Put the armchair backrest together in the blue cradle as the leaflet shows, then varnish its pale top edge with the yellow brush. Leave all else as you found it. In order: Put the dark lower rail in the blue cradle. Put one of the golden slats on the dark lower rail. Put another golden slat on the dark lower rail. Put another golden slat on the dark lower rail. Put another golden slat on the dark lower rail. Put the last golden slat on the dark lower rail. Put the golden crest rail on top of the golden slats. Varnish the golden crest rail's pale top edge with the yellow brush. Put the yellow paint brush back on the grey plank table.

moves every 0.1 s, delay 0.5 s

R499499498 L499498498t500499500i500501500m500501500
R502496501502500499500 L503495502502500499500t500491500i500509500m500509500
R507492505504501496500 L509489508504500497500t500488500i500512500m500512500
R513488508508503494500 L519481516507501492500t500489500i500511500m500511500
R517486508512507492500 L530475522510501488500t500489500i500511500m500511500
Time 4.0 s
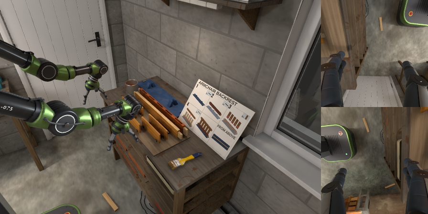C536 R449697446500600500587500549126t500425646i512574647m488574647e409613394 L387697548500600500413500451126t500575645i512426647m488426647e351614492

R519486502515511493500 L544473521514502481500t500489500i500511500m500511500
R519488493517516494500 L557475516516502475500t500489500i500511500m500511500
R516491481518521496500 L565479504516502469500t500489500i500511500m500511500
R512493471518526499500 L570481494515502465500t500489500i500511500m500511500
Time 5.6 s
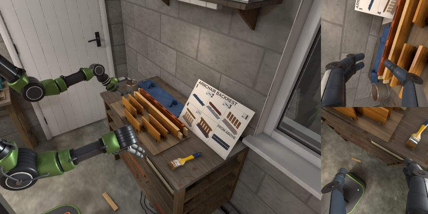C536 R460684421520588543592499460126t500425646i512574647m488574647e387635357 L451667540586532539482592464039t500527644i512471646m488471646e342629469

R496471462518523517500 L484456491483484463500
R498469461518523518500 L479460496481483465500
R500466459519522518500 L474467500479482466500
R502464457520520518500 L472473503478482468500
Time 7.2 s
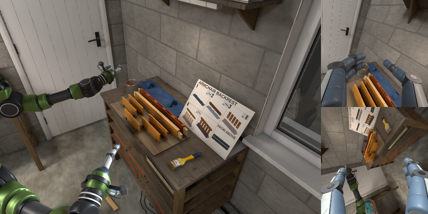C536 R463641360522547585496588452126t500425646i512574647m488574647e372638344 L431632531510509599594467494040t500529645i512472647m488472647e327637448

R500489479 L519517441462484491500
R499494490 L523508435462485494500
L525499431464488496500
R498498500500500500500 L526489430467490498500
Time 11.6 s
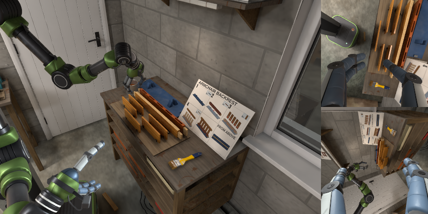C536 R451628354544535583478593472126t500425646i512574647m488574647e370635372 L464639490487598516577500564040t500529645i512472647m488472647e381620486

B504508494
B504509494
B504509494
B504509494
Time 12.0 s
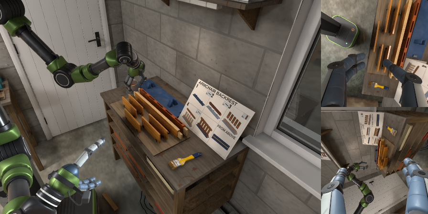C536 R450627357545535582477593472126t500425646i512574647m488574647e370635374 L465639493487598516578500563040t500529645i512472647m488472647e381620488

B504510493
B504510493
B505510493
B505509493
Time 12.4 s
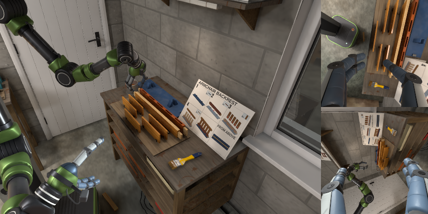C536 R449628358546535581477593473126t500425646i512574647m488574647e369635377 L467639493487598516579500561040t500529645i512472647m488472647e383620491

B504510494
B504509494
B504509494
B504509494
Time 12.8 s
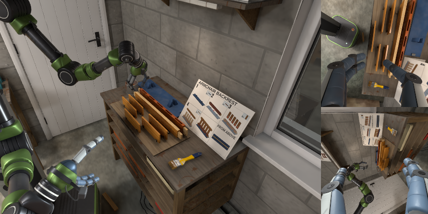C536 R448628360548535581476593473126t500425646i512574647m488574647e369635381 L468639495488598517580500560040t500529645i512472647m488472647e384620494

B503508494
B503507495
B503507496
B503506496
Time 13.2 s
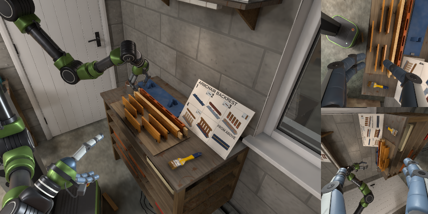C536 R448628362549535580476593473126t500425646i512574647m488574647e368635385 L470639497488598517581500558040t500529645i512472647m488472647e386620497

B502505496
B502504497
B502504498
R498499501 B501503498
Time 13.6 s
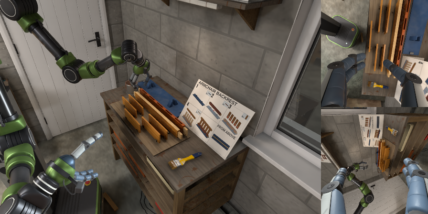C536 R446627364551535579475593474126t500425646i512574647m488574647e368635388 L472639498488598517582500557040t500529645i512472647m488472647e388620500

hold
hold
hold
B500501499
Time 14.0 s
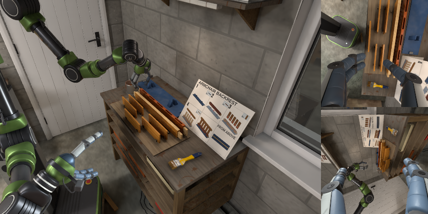C536 R446628365551535578475593474126t500425646i512574647m488574647e368635390 L473639499488598517583500556040t500529645i512472647m488472647e389620502

hold
B501501499
hold
B501502499
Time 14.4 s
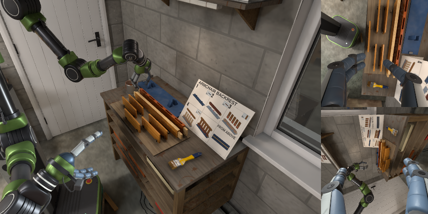C536 R446627365552535578475593474126t500425646i512574647m488574647e367635390 L473639499488598517583500556040t500529645i512472647m488472647e389620502

B501503499
B501503498
B501502498
B501503498
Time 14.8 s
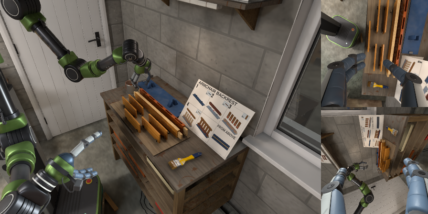C536 R446628365552535578475593474126t500425646i512574647m488574647e367635391 L473639499489598517583500555040t500529645i512472647m488472647e389620503

B502504498
B502504497
B502503497
B501504498
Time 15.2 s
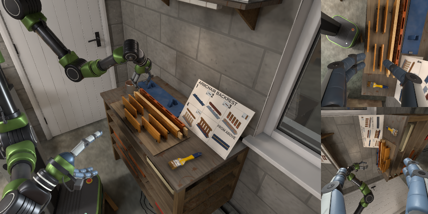C536 R446628366552535578475593474126t500425646i512574647m488574647e367635392 L474639500489598517583500555040t500529645i512472647m488472647e390620503

B502504498
B502504497
B502504496
B502505496
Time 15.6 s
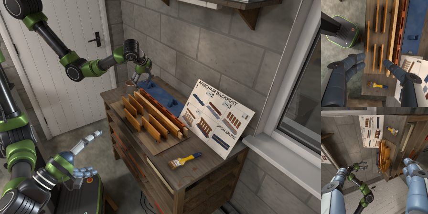C536 R445628367553535577475593475126t500425646i512574647m488574647e367635393 L474639500489598517584500555040t500529645i512472647m488472647e390620505

B503505497
B503505497
B503505496
B503505495
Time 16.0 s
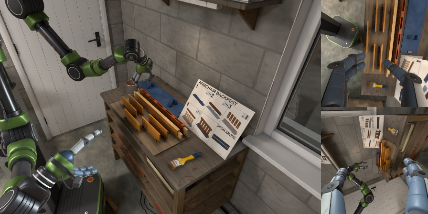C536 R445627368553535577475593475126t500425646i512574647m488574647e367635394 L475639501489598517584500554040t500529645i512472647m488472647e391620506

B503505495
B503504496
B503504496
B503504496
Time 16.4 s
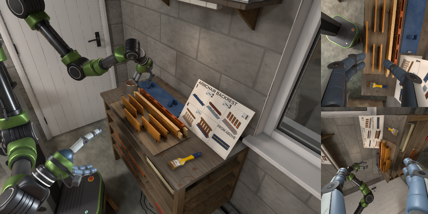C536 R444627369554535576474593475126t500425646i512574647m488574647e367635396 L476639502489598518585500553040t500529645i512472647m488472647e392620508

B503504496
B503504496
B503504496
B502504496
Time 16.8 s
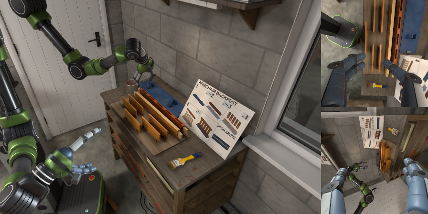C536 R444627370555535576474593475126t500425646i512574647m488574647e367635398 L476639503489598518585500552040t500529645i512472647m488472647e393620509

B502504496
B502504497
B502503497
B501503497
